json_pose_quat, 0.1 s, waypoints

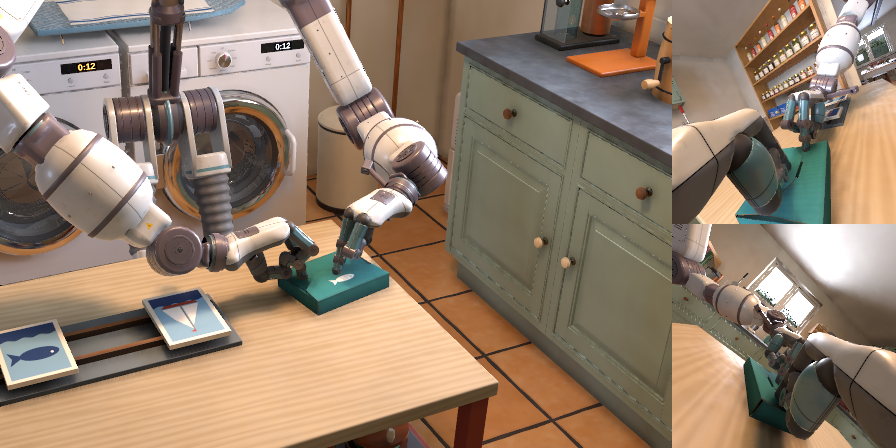R 650 63 43, 12 67 -73, -4 74 68, 0, tips 30 55 100, 28 50 149, 8 54 93. L 652 134 42, 20 -51 -84, -59 62 -52, 0, tips 30 -54 100, 25 -62 154, 8 -55 93. Base. Camera 2025 -499 937, -80 36 -47, 39 92 4
{"right": {"position": [0.650, 0.063, 0.043], "rotation": [0.065, 0.004, 0.930, 0.363], "gripper": 0.000, "thumb": [0.030, 0.055, 0.100], "index": [0.028, 0.050, 0.149], "middle": [0.008, 0.054, 0.093]}, "left": {"position": [0.652, 0.134, 0.042], "rotation": [0.007, -0.328, 0.901, -0.284], "gripper": 0.000, "thumb": [0.030, -0.054, 0.100], "index": [0.025, -0.062, 0.154], "middle": [0.008, -0.055, 0.093]}, "base": [0.000, 0.000, 0.000]}

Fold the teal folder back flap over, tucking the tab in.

{"right": {"position": [0.650, 0.062, 0.038], "rotation": [0.067, 0.004, 0.931, 0.360], "thumb": [0.030, 0.055, 0.099], "index": [0.029, 0.044, 0.146]}, "left": {"position": [0.653, 0.134, 0.041], "rotation": [0.001, -0.324, 0.903, -0.283], "thumb": [0.029, -0.055, 0.100], "index": [0.025, -0.066, 0.155]}}
